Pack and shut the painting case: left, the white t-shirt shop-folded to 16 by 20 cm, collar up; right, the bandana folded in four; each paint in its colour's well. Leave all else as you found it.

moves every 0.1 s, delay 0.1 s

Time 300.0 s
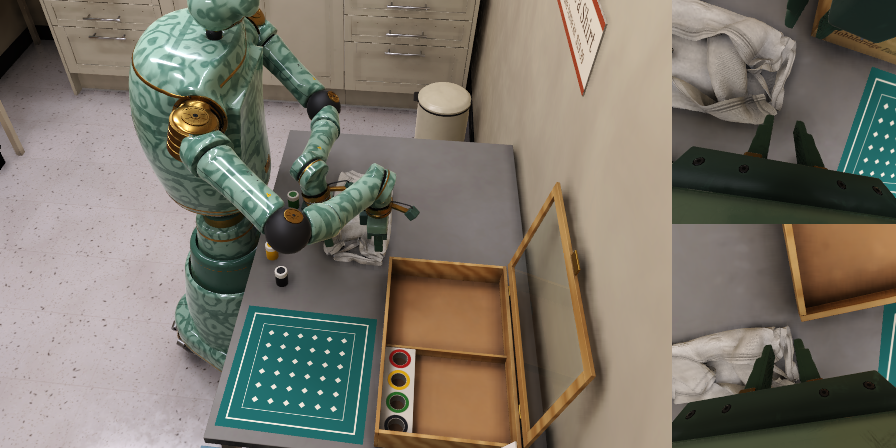C547 R528802515507600504488505401028e475732460 L495803517522597487485490402029e491756597

hold
L500500503500502500500
R499499500501502500500 L500499505500504499500
R498499501501504501500 L500498507500506499500
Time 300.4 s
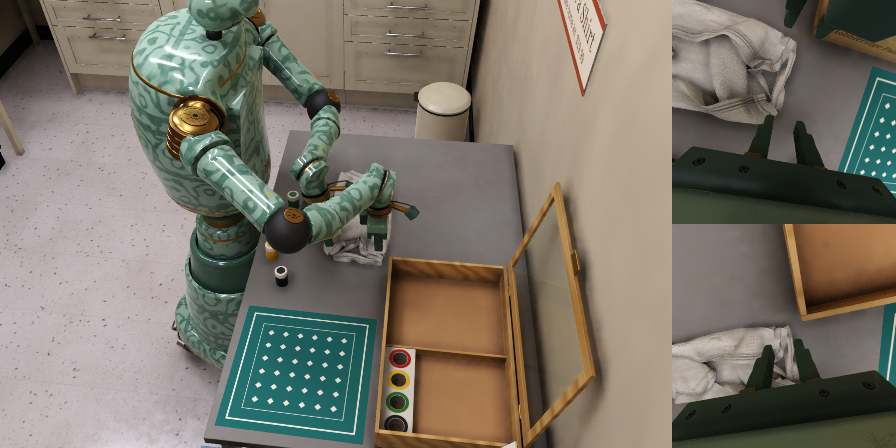C547 R528802515507600504488505401028e475732460 L495803518522597487484490402029e491756597

R498499501501505501500 L501498509501508499500
R497499502501506501500 L502498512501510500500
R496499502501507501500 L501497514501512500500
R496499502502508500500e499496498 L502497517502515499500
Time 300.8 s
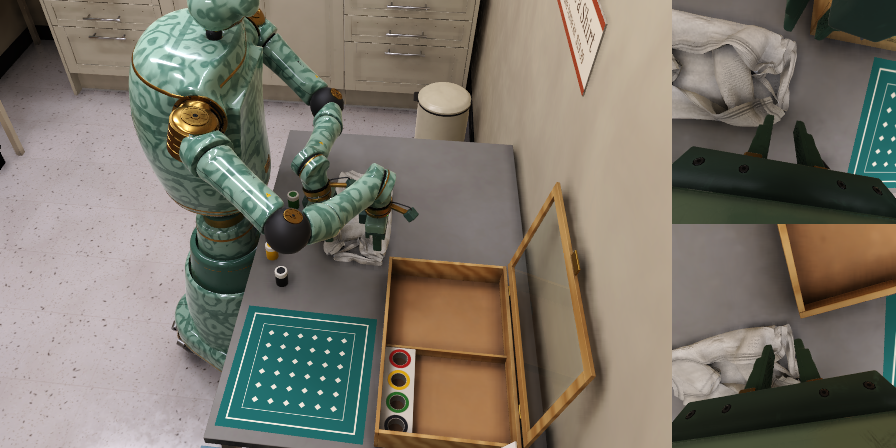C547 R527802515506600506480507402028e475732459 L496802522521597485472491404029e494757601

R495498502502509500503 L503497518502517499500
R494498502502510501500 L502498518502517499500
R494499503502511502500 L502498518502518499503
R494500504502511501500 L503499517502518499500
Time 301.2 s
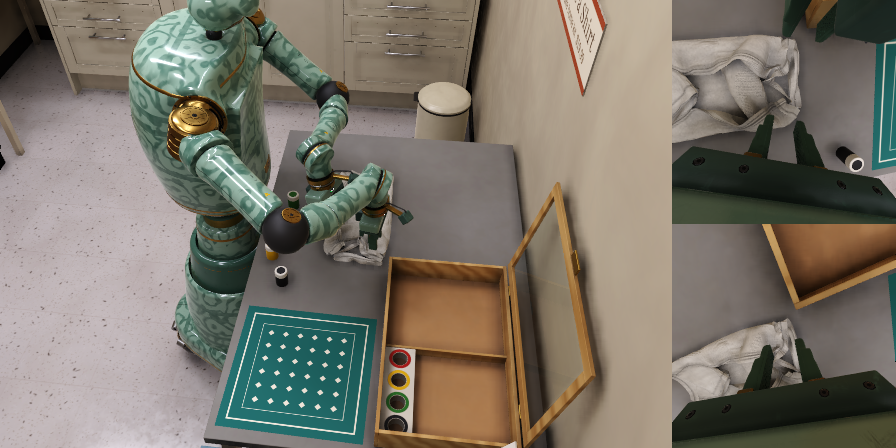C547 R525802516507599508467510406031e474730458 L497801529519597482450494414029e498757610

R494499504502510501500 L503499516502518499500
R493499503502510501500 L502499515502518498500
R493500503502510501500 L502499514502518498500
R492501504502510502500 L502500513502518498500
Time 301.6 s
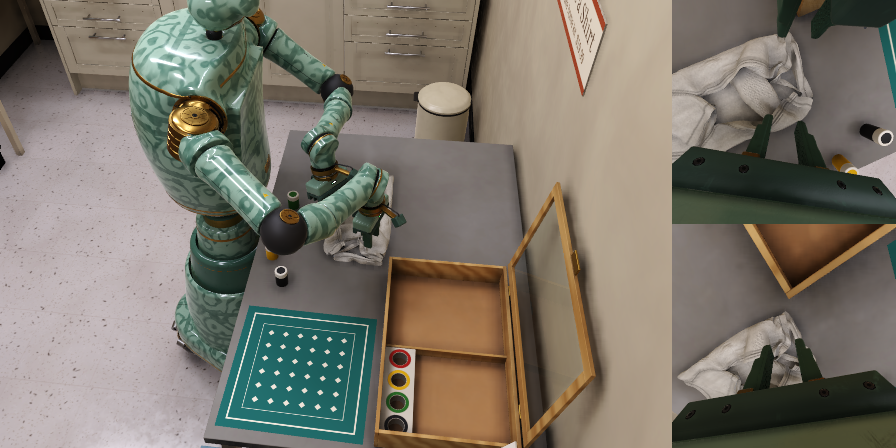C547 R522802517506599510452512413031e473730457 L498801536516597480428498431032e501757618

R492500504501511502500 L503500512502518498500
R492500504501511502500 L503501512502518498500
R491501504501510501503 L502501512501518498500
R491501504502510501500 L502501512501518498500
